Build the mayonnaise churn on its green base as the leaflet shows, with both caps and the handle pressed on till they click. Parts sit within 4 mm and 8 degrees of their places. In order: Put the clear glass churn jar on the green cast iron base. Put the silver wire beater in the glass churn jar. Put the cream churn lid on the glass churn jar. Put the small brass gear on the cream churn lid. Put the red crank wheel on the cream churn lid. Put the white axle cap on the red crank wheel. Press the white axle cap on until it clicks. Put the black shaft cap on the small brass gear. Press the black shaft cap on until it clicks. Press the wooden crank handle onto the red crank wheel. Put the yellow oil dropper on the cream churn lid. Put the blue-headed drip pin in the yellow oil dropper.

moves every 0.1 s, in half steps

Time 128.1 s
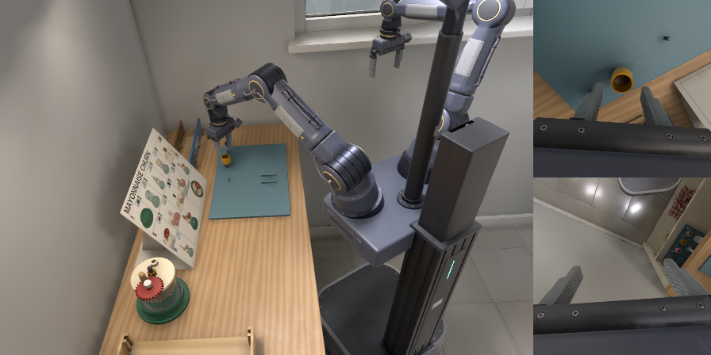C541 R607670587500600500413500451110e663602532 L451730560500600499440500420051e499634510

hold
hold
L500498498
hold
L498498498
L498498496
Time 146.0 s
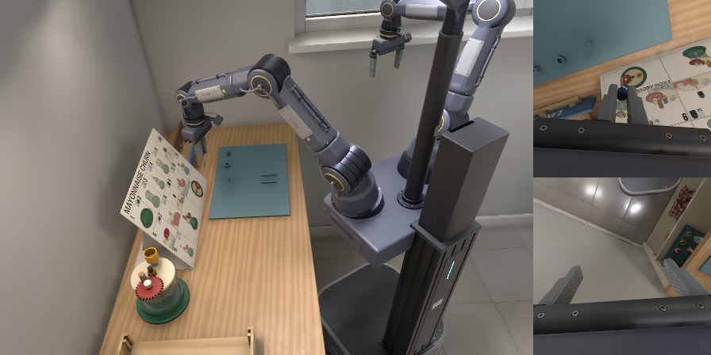C541 R607670587500600500413500451110e663602532 L437703518500600501459500409013e502616483

L476476391500488500500
L476478391500488500500
L476478393500488500500
L474478391498488500500
L474478391498488500500
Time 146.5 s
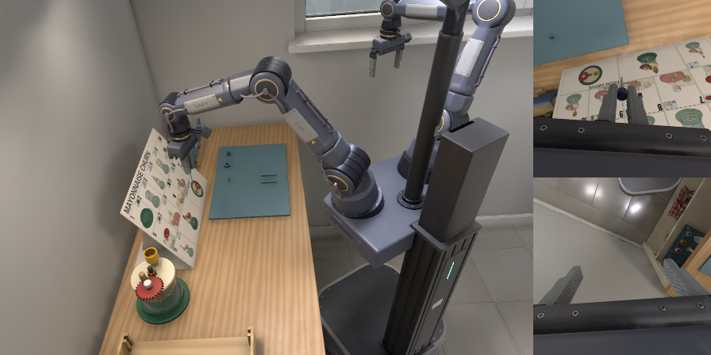C541 R607670587500600500413500451110e663602532 L431698491500600500470500405013e502613472

L475480389500488500500
L476480391500488500500
L476482391500488500500
L477482389500488500500
L476484391500488500500
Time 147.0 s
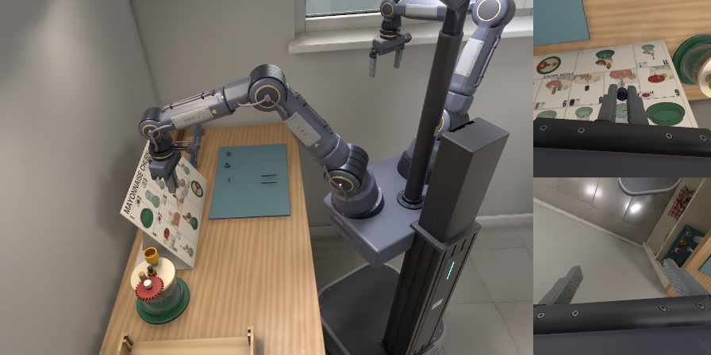C541 R607670587500600500413500451110e663602532 L424693463500600501480501402013e500615465

L477484389498488500500
L475484389498488502500
L477486389500488502500
L475488387500486502500
L476494393500488500500
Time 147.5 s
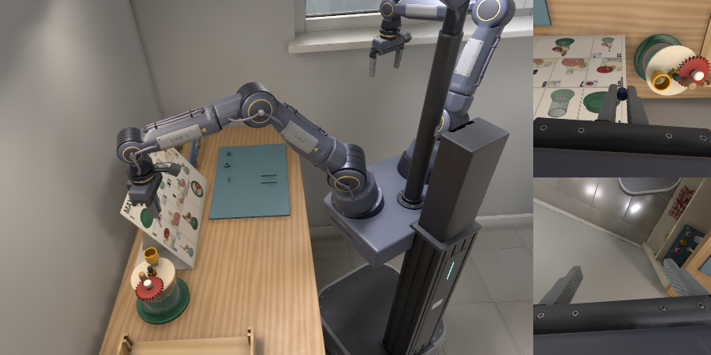C541 R607670587500600500413500451110e663602533 L417690435500600500491500400013e492623457

L478500399500488500500
L485516421500488500500
L492532452500488502500
L497536480
L500530494
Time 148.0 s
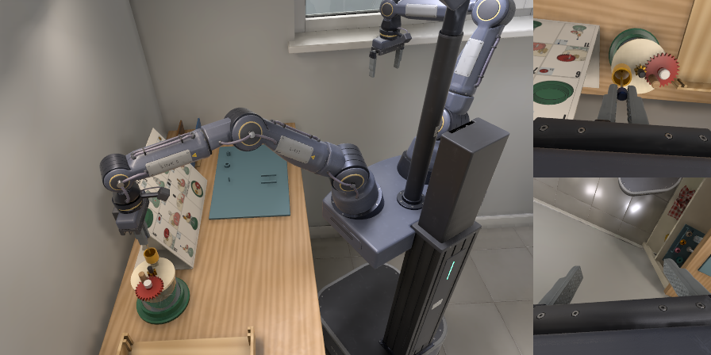C541 R607670587500600500413500451110e663602533 L413695418500600501500501400013e485633449

L502520498
L504512500
hold
hold
hold
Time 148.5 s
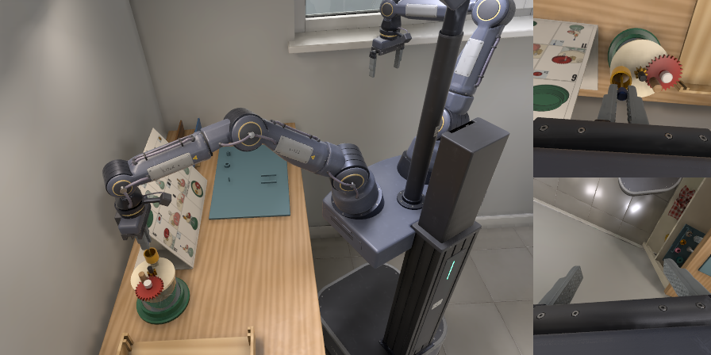C541 R607670587500600500413500451110e663602533 L413699418499600500500500400013e484633450

hold
hold
L504498500
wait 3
L504498500
L504502500
L504506500
L504510500
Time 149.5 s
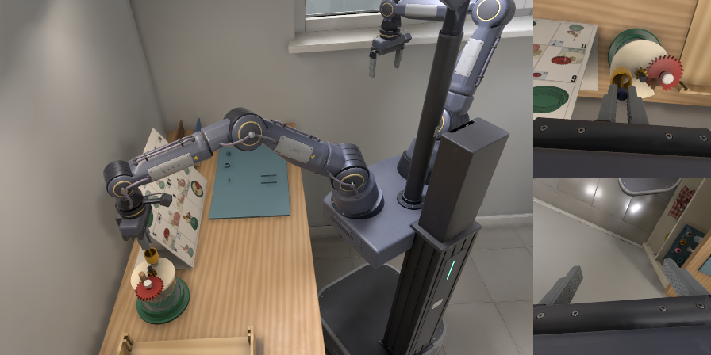C541 R607670587500600500413500451110e663602533 L413700418499600500500500400013e484633450

L504510500
L504510500
L504510500
L502508500
L502508500
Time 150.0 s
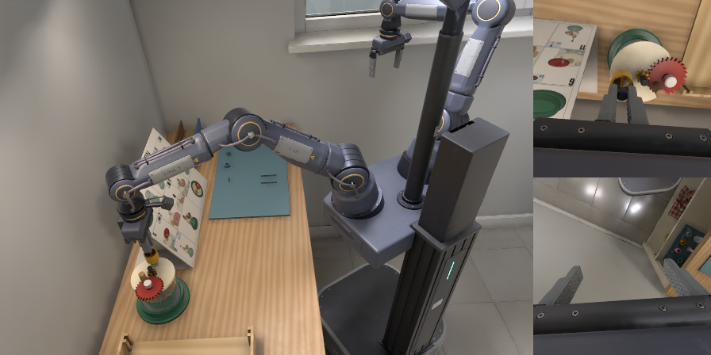C541 R607670587500600500413500451110e663602533 L413703418500600500500500400013e484633450

L502510498
L504510498
L504510500
L504508500
L502508500
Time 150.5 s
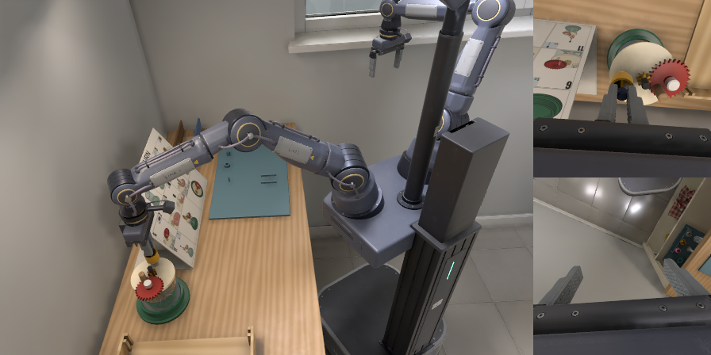C541 R607670587500600500413500451110e663602533 L413706418500600500500500400013e484634450

L502506500
hold
hold
hold
L502498500
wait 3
L502498498500500500510
hold
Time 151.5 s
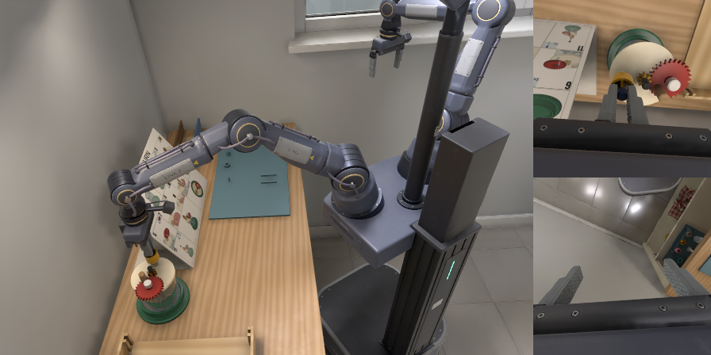C541 R607670587500600500413500451110e663602533 L413706418500600500500500400013e483634450

hold
hold
L504490500
L504472500
L510452498500494500540
